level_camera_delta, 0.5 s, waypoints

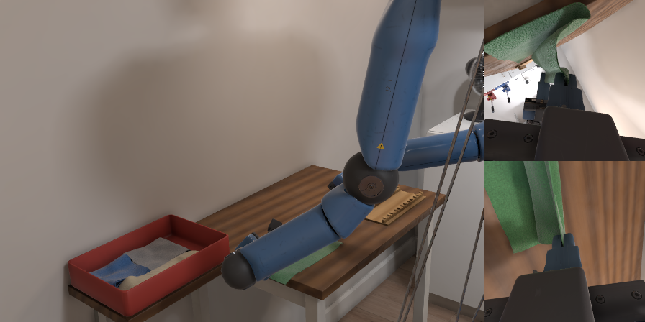R 192 628 1340, -51 79 35, -57 -61 55, 2. L 37 632 1187, 32 27 91, -67 -62 42, 2. Base. Camera 702, -2 33 94, 100 5 0

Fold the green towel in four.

R475465525489500489498 L475465525494502485498 B500500500
